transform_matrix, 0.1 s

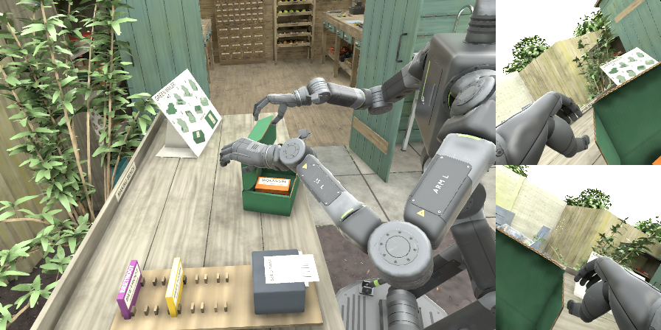R 551 -139 1056, 53 33 -78, 80 13 59, 36, tips 15 21 124, 21 72 125, 4 72 125, -13 73 122, -27 75 109. L 547 160 1055, 53 -31 -79, -80 10 -59, 36, tips 15 -21 124, 21 -72 125, 3 -72 125, -13 -73 122, -27 -75 110. Base. Camera 264 904 1519, 28 -81 -51, -96 -29 -5
right matrix: -0.294 0.798 0.526 0.551 0.935 0.127 0.330 -0.139 0.197 0.589 -0.784 1.056; gripper: 0.036; thumb: 0.015 0.021 0.124; index: 0.021 0.072 0.125; middle: 0.004 0.072 0.125; ring: -0.013 0.073 0.122; little: -0.027 0.075 0.109
left matrix: -0.260 -0.804 0.535 0.547 -0.945 0.099 -0.311 0.160 0.197 -0.586 -0.786 1.055; gripper: 0.036; thumb: 0.015 -0.021 0.124; index: 0.021 -0.072 0.125; middle: 0.003 -0.072 0.125; ring: -0.013 -0.073 0.122; little: -0.027 -0.075 0.110
base: 0.000 0.000 0.000

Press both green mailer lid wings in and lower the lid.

right matrix: -0.293 0.799 0.525 0.551 0.935 0.127 0.330 -0.139 0.197 0.588 -0.784 1.056; ring: -0.012 0.072 0.122; little: -0.028 0.074 0.109
left matrix: -0.260 -0.804 0.535 0.547 -0.945 0.099 -0.311 0.160 0.197 -0.587 -0.785 1.055; middle: 0.004 -0.073 0.125; ring: -0.013 -0.073 0.121
